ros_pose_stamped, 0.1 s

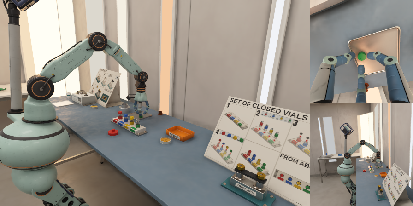R 531 -163 37, 0 0 -100, 80 60 0, 34, tips 0 -25 146, 21 12 146, -22 12 147. Base. Camera -399 -1100 491, 72 63 -28, 66 -75 2
pose: {position: {x: 0.5308, y: -0.1630, z: 0.0369}, orientation: {x: -0.444, y: -0.896, z: -0.001, w: 0.001}}
gripper: {position: 0.0340}
thumb: {thumb_x: 0.0000, thumb_y: -0.0251, thumb_z: 0.1463}
index: {index_x: 0.0212, index_y: 0.0122, index_z: 0.1463}
middle: {middle_x: -0.0221, middle_y: 0.0124, middle_z: 0.1468}
base: {forward: 0.0000, left: 0.0000, turn_left: 0.000}

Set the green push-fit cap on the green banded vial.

pose: {position: {x: 0.5302, y: -0.1626, z: 0.0226}, orientation: {x: -0.444, y: -0.896, z: 0.000, w: 0.001}}
gripper: {position: 0.0347}
thumb: {thumb_x: 0.0000, thumb_y: -0.0257, thumb_z: 0.1463}
index: {index_x: 0.0212, index_y: 0.0124, index_z: 0.1463}
middle: {middle_x: -0.0222, middle_y: 0.0126, middle_z: 0.1468}
base: {forward: 0.0000, left: -0.0001, turn_left: 0.000}
